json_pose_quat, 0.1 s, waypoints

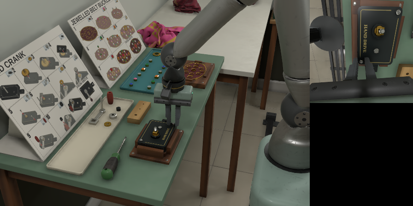R 407 18 60, 0 0 -100, 99 13 0, 15. Camera 129 976 729, 28 -81 -52, -95 -32 -1
{"arm": {"position": [0.407, 0.018, 0.060], "rotation": [0.000, 0.661, 0.750, -0.001], "gripper": 0.015}}

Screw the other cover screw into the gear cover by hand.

{"arm": {"position": [0.406, 0.018, 0.060], "rotation": [0.001, 0.251, 0.968, -0.001]}}
